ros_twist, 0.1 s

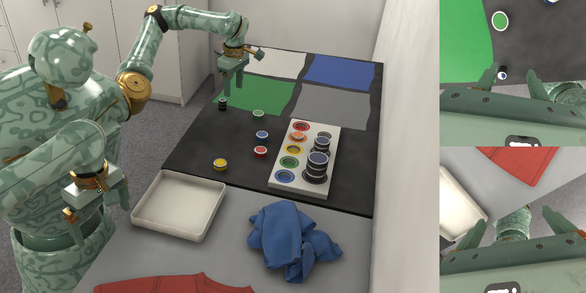R 451 -112 913, 0 0 -100, 0 -100 0, 110. L 324 533 892, 0 0 -100, 0 -100 0, 57. Base. Camera 994 -426 1553, -48 63 -61, 80 60 0

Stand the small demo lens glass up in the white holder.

right_twist: {linear: {x: 0.000, y: 0.000, z: 0.000}, angular: {x: 0.00, y: 0.00, z: 0.00}}
right_gripper: {position: 0.110}
left_twist: {linear: {x: -0.148, y: 0.050, z: -0.046}, angular: {x: 0.00, y: 0.00, z: 0.00}}
left_gripper: {position: 0.057}
cmd_vel: {linear: {x: 0.000, y: 0.000}, angular: {z: 0.00}}
